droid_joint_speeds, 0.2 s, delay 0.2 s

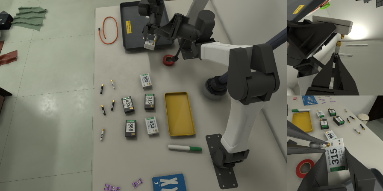R joints -30 -10 145 57 29 62, 272 -229 920, 36 81 -47, 93 -29 22, 44. L joints 86 32 100 -43 141 -33, 243 -233 975, 82 -57 1, 48 70 54, 7. Camera 355 299 1477, -3 -42 -90, -99 12 -2

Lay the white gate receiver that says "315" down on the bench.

[0.00, 0.00, 0.01, -0.05, -0.01, 0.08, 0.54, 0.00, 0.00, 0.00, -0.07, 0.06, -0.03, 1.00]
